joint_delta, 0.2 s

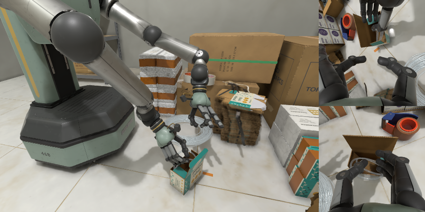R joints 67 21 -128 82 -23 -60 -111, 592 -174 135, 69 -19 -69, -32 -95 -6, 19, tips 0 -19 145, 23 17 146, 0 17 146, -23 18 147. L joints 56 1 -57 34 -59 -11 46, 639 -70 212, 8 -54 -84, -58 66 -48, 24, tips 0 22 129, 23 -102 129, 0 -20 130, -23 -102 129. Torso joints 215. Camera 627 -646 603, -24 86 -46, 97 25 -3

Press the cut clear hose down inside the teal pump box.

R495514532513453491506506t500496500i500503500m500503500r500503500 Lt500500500i500500500m500500500r500500500
